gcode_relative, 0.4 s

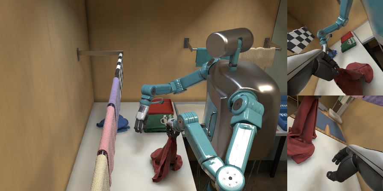R 472 -101 156, 0 0 -100, 49 87 0, 35, tips 15 22 124, 21 72 125, 4 73 125. L 324 109 251, 6 -16 -99, -38 91 -17, 0, tips 15 -44 122, 20 -57 125, 5 -55 124. Base. Camera 467 1136 986, 0 -89 -45, -100 0 0

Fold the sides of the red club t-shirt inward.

T1 G91 G1 X-4.4 Y40.2 Z-5.1 A0.4 B0.1 C1.9 S36.3
T2 G91 G1 X-6.8 Y14.6 Z-3.7 A1.5 B0.8 C-2.8 S0.0
